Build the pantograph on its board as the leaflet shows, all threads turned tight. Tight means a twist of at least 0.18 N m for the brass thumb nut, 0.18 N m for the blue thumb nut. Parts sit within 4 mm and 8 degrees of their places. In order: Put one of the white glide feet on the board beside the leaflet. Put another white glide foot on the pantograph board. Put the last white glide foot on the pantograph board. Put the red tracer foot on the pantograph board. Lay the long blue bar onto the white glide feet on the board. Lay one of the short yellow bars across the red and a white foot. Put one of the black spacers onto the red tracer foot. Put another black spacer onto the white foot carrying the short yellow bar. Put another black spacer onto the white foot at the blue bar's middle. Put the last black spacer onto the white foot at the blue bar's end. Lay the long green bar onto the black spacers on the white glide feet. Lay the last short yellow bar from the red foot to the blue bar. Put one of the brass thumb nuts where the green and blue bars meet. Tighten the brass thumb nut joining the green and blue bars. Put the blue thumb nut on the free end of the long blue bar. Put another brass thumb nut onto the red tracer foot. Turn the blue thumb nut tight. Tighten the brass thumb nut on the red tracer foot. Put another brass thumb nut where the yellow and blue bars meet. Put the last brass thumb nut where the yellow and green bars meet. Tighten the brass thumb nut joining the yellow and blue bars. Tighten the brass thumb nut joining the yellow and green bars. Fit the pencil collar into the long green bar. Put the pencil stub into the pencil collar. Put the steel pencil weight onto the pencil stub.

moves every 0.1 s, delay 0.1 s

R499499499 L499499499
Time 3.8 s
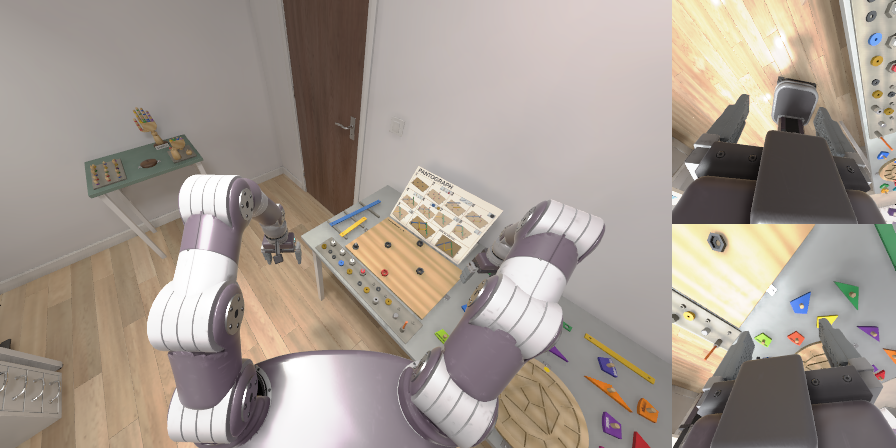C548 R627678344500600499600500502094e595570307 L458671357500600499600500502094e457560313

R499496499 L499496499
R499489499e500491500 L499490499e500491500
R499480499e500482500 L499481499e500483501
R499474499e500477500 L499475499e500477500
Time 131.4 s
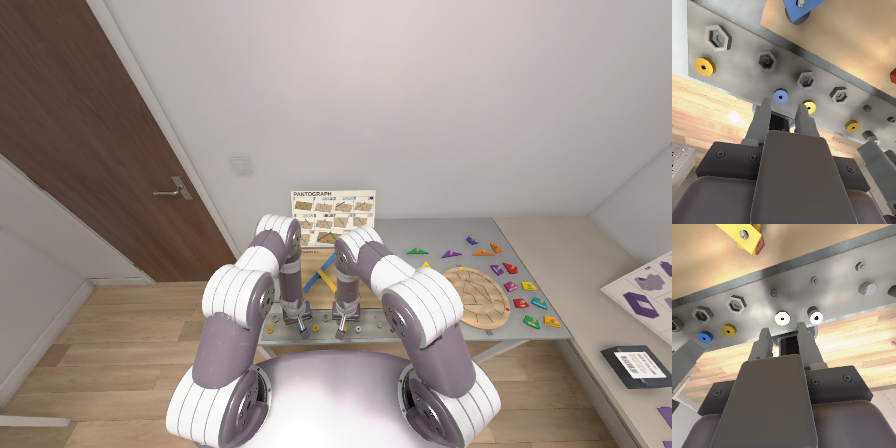C548 R513722323500600501600500493037e517595319 L470725323500600501597500526036e472598332

hold
hold
hold
hold
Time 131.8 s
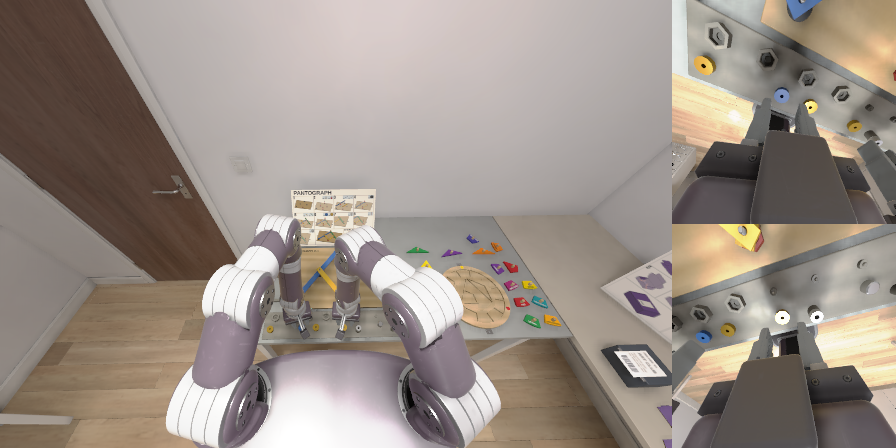C548 R512722321500600500600500493037e516595315 L470725321500600500597500526036e471598327

hold
hold
hold
hold
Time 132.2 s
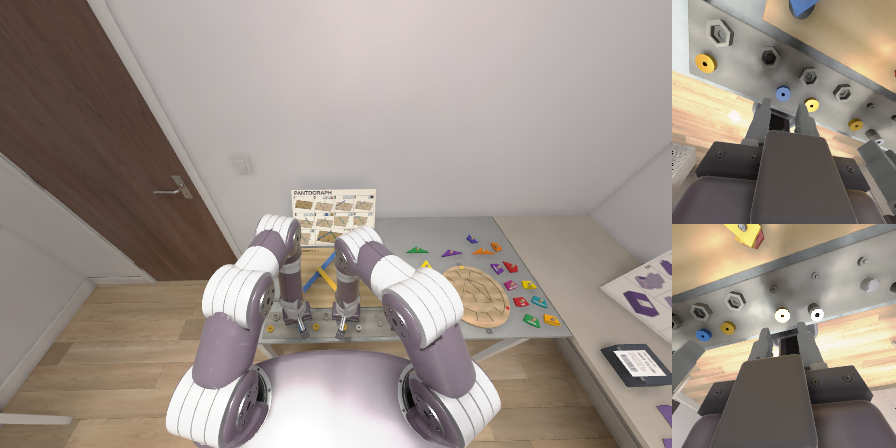C548 R513722322500600500600500493037e516595316 L470725321500600500597500526036e471598329

hold
R499518499 L500511499
R498536499 L499524498
R499540500 L499531499
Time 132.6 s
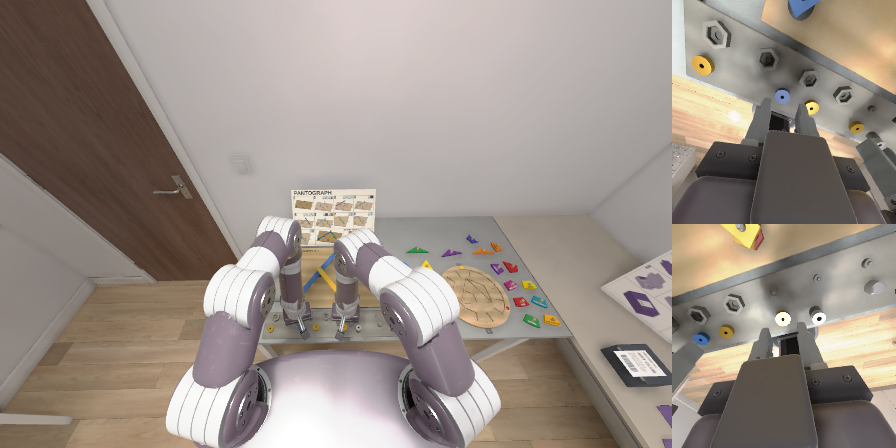C548 R512727322500600500600500493037e516598317 L470728321500600500597500526036e471600329

R499530500 L499528500
R500517499e496517506 L500518499
R500507499e497507506 L500507498
Re499502503
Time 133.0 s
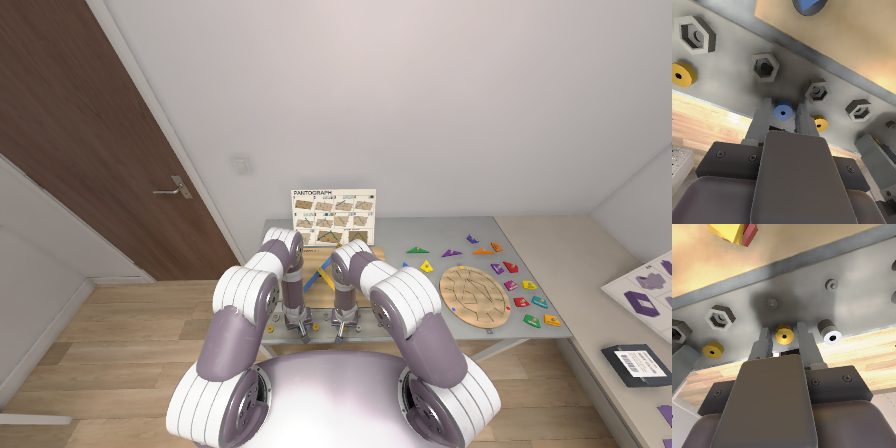C548 R512738322500600500600500493037e514610318 L469738321500600500597500526036e471611329

hold
hold
R501499499500500500463 L501500500500500500464
hold
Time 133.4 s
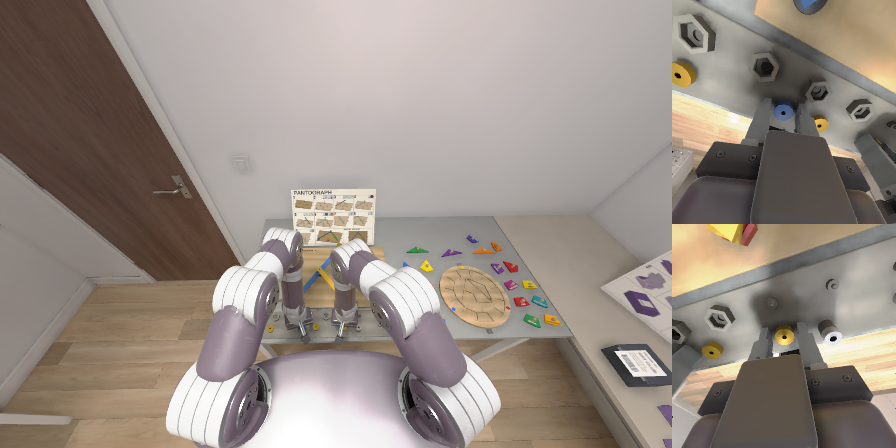C548 R512738322500600500600500493037e514611319 L469738321500600500597500526036e471611329

L500499499
hold
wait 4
R499500500
hold
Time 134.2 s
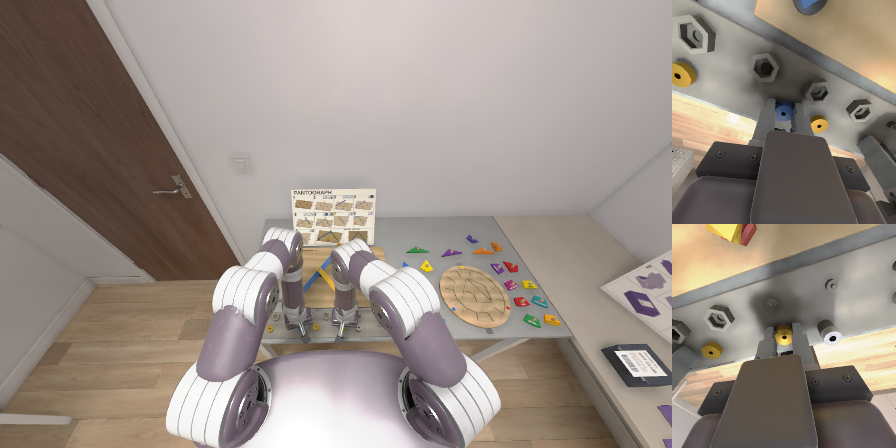C548 R512738322500600500600500493024e514610319 L469738321500600500597500526025e471611329

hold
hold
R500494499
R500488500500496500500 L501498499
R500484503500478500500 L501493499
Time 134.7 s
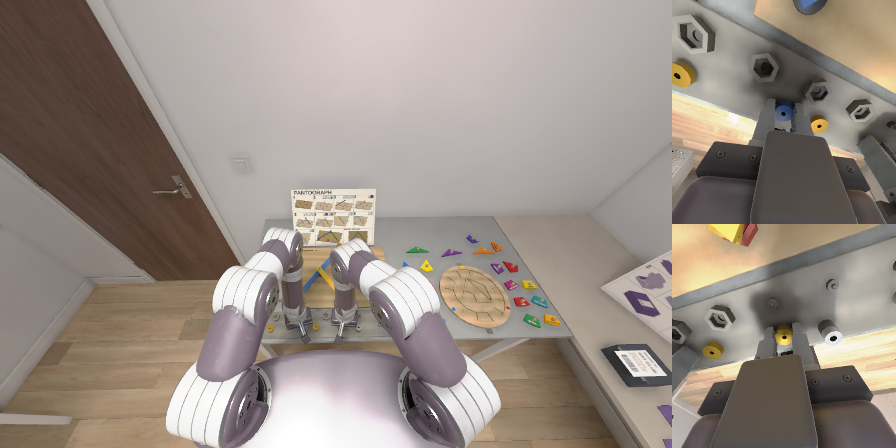C548 R512737322500600500600500493024e514610319 L469738321500600500597500526025e471611329

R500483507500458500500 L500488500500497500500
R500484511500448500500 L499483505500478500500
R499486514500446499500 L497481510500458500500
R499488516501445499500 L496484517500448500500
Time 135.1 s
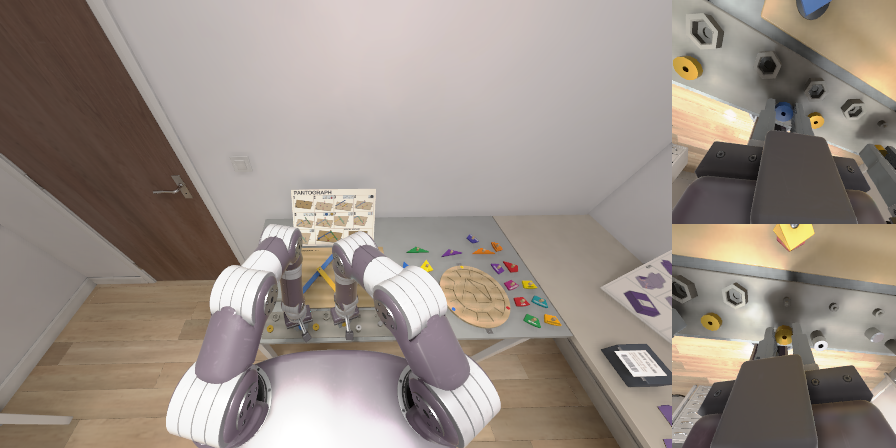C548 R512731325499600500591501542024e515604319 L469734322500600500593500537026e471607329

R499489517501445499500 L494488520500446500500
R499490517500445500500 L494490521500445500500
R498489517500446500500 L494489522500446499500
R499489515500446499500 L494487521500446499500
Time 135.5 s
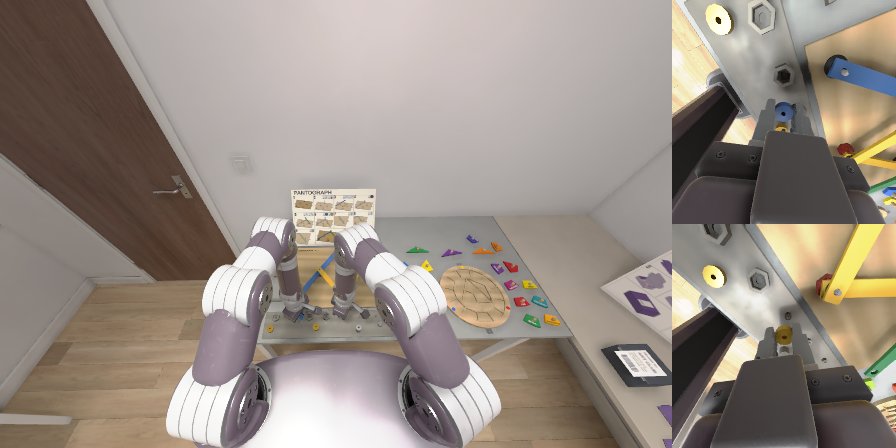C548 R511726332500600500534500594024e516599324 L467728330500600500541500591025e467601330

R498488516501446499500 L495487520500446500500
R499489515501448500500 L495491520500447500500
R498491516500450500500 L495496520501449500500
R498494519499449500500 L494499522501449500500
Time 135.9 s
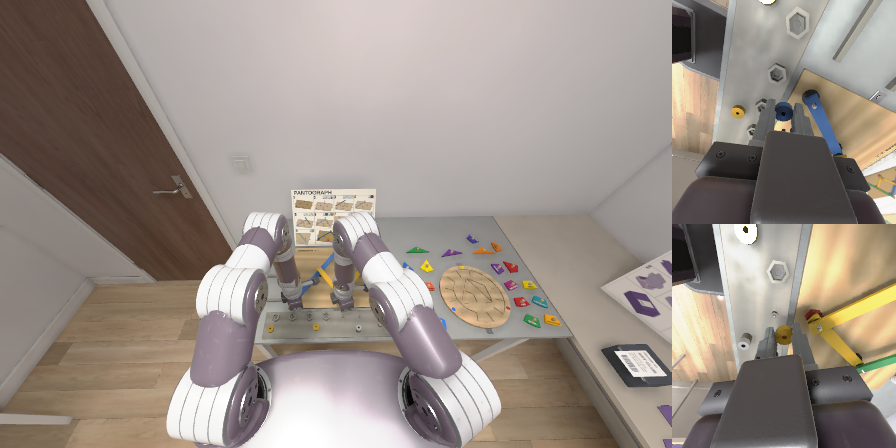C548 R511723338500600501458499591024e515596328 L465725339500600499466501594025e464598330

R497498521498447499500 L494501522500448500500
R497499522497445499500 L495502519500455501500
R497499522496446499500e510509501 L497504512500466501500e498511487
R497501518495452500500e511511501 L498503506501480502500
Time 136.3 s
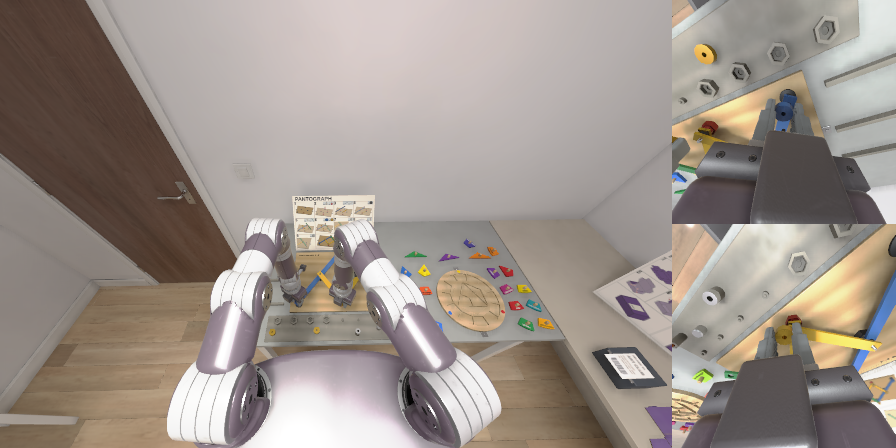C548 R510732345501600504408500539024e516606329 L462735347501600500413501548025e461609335

R497502511496457502500e509510500
R498498506499474502500
R500499501501491500500
hold
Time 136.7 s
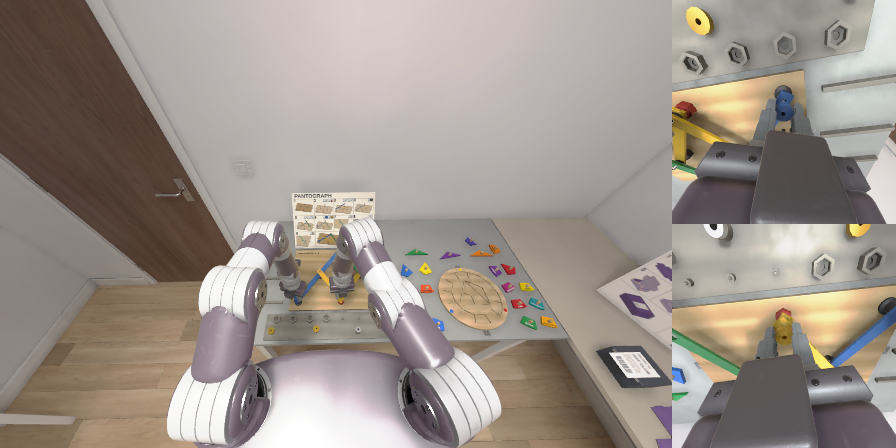C548 R509728351500600500401500489024e519604330 L462731349500600501405499532024e461605330

R500500500
hold
hold
R501502499 L501502499
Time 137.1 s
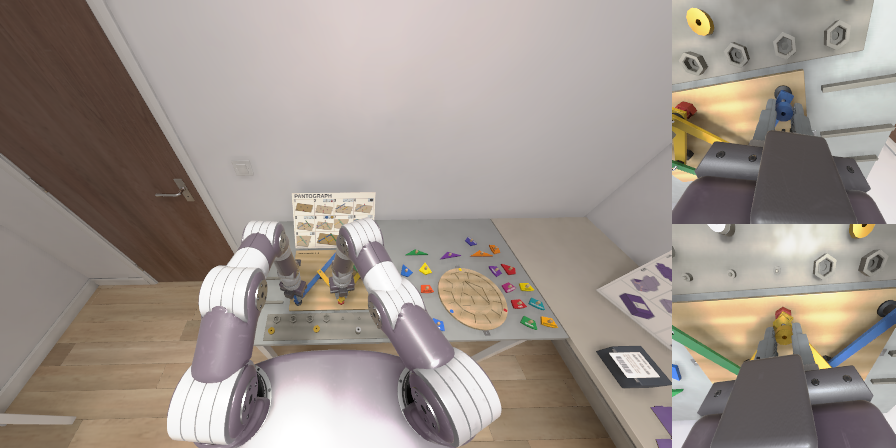C548 R509728351500600500401500485024e519604330 L462731349500600500405500532024e461606331

R500506500 L501506499500500499500
R500510500 L501510500
R500511499 L500510500
R501507499 L500507499
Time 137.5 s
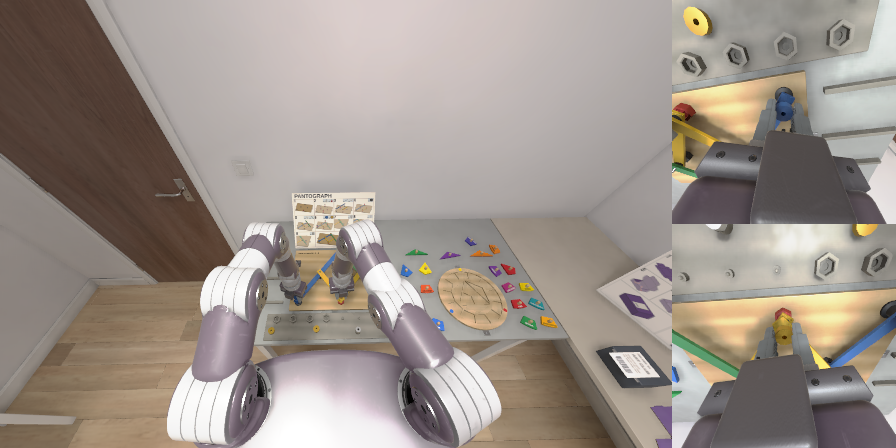C548 R509730351500600500401500485024e518606330 L462733350500600500405500532024e461608331

hold
hold
R500501500500524501504 L500500500501524501504
R499501500499549501500 L500500500501549501500
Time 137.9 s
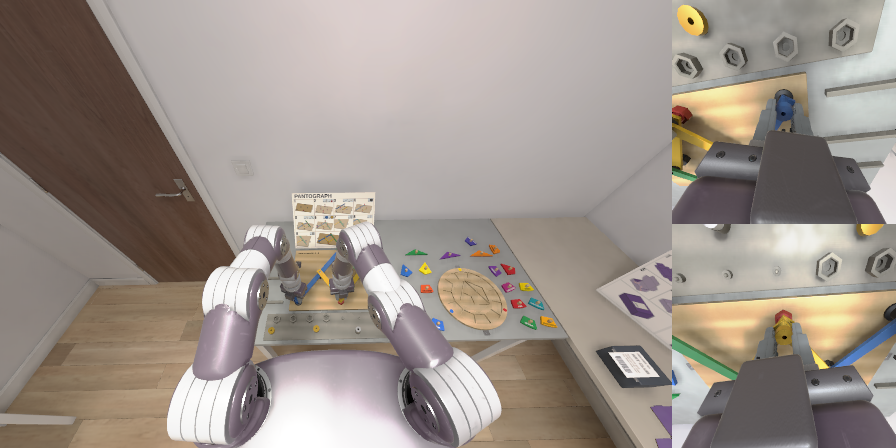C548 R509732352500600501401500485024e518608331 L462735350501600500405500532024e461610332

R499501500500561501500 L500500499500561501500
R499501500500562500500 L501500499500562501500
R499501500500563501500 L501500499500562501500
R499501500500563501500 L501500499500562500500
